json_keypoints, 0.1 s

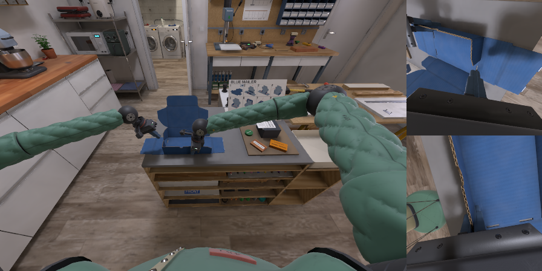R 651 50 778, 1 26 -97, 100 -1 0, 3. L 717 251 855, 16 -45 -88, 8 89 -45, 0. Base. Camera 143 0 1430, 71 -2 -71, -3 -100 0
{"right": {"points": [650.3, 19.3, 894.0, 639.6, 50.5, 778.1, 662.3, 50.3, 778.2]}, "left": {"points": [697.8, 305.6, 960.1, 717.6, 260.1, 850.3, 715.9, 242.3, 859.2]}, "base": [0.0, 0.0, 0.000]}

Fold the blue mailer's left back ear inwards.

{"right": {"points": [650.3, 19.8, 886.1, 640.4, 50.8, 770.2, 660.6, 50.7, 770.2]}, "left": {"points": [699.1, 355.9, 951.1, 710.5, 308.9, 840.8, 709.6, 291.2, 850.1]}, "base": [-0.1, 0.0, 0.000]}
